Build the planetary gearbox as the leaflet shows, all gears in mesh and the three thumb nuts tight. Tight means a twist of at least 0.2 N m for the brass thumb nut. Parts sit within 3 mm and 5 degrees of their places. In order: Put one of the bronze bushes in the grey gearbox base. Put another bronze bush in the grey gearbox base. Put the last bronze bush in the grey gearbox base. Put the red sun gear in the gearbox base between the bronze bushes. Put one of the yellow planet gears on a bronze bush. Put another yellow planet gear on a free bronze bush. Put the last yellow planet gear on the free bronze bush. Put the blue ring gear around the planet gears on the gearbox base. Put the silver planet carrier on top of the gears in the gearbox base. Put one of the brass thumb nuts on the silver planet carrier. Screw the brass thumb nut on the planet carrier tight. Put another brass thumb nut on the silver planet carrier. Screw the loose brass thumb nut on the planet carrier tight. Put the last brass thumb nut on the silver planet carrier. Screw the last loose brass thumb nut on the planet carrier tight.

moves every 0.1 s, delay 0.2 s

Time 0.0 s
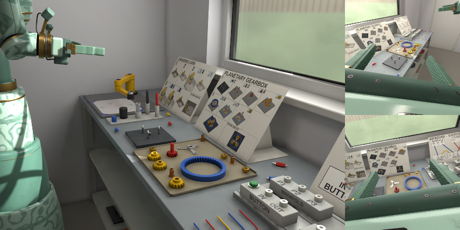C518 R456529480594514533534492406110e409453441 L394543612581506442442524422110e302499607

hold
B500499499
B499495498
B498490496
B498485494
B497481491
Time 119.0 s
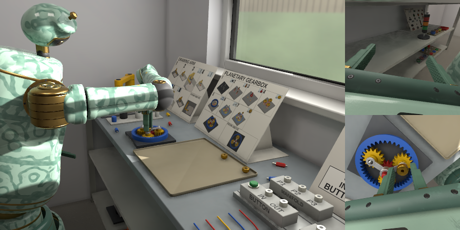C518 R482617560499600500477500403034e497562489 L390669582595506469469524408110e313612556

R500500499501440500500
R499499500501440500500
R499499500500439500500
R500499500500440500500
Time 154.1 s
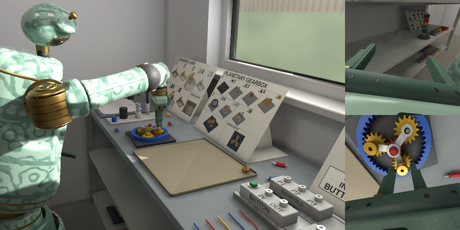C518 R492617574499600500475500597033e487552502 L390669582595506469469524408110e313612556

R499500500500504500500
R499500500500525500500
R499500500500547500500
R499500500500558500500
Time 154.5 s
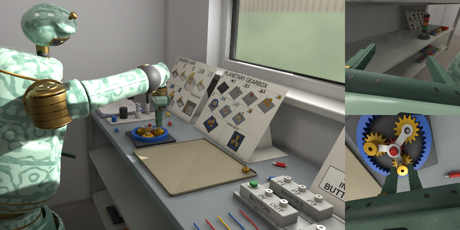C518 R493617574500600500477500597023e487553502 L390669582595506469469524408110e313612556

R499500500500560500500
R499500500500561500500
R499499500501561500500
R499499500501561500500
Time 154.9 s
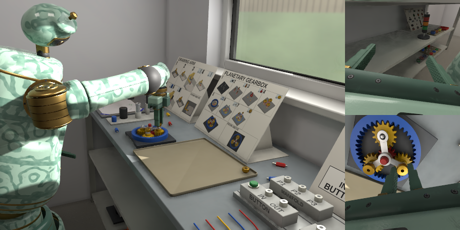C518 R492617574500600499549501587023e487554502 L390669582595506469469524408110e313612556

R499499500500561500500
R499499500500561500500e501508499
R499499500500561500500
R499499500501561500500
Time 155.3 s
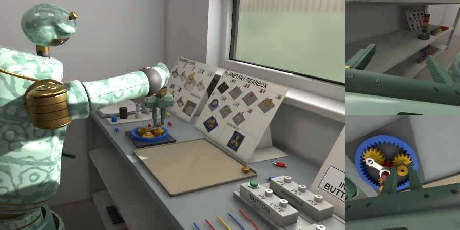C518 R492617574500600499598500518023e487555502 L390669582595506469469524408110e313612556

R499499500501561500500
R500499500500560500500
R500499500500560500500
R500499500500561500500
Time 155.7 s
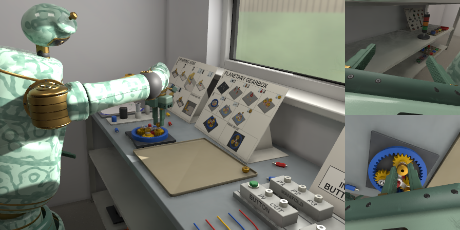C518 R492617574500600500576500435023e488558502 L390669582595506469469524408110e313612556

R500499500500561500500
R500499500500561500500
R500499500500560500500
R500499500500560500500
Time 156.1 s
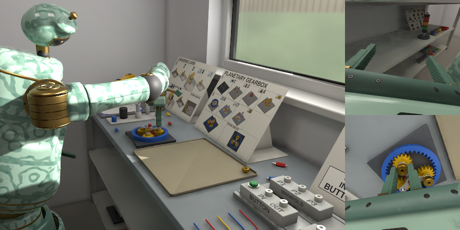C518 R492617574499600499500499400023e488560502 L390669582595506469469524408110e313612556

R500499500500560500500e499511500
R500499499500561500500
R500499499500561500500
R499499500500560500500
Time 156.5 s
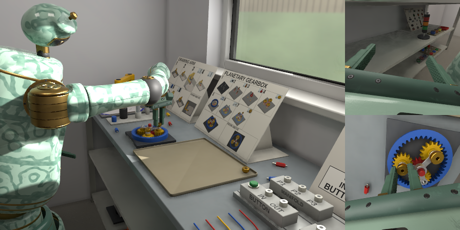C518 R492617574499600499424499435023e488563502 L390669582595506469469524408110e313612556

R499499500500556500500
R499499500500536500500
R500499499500514500500
hold
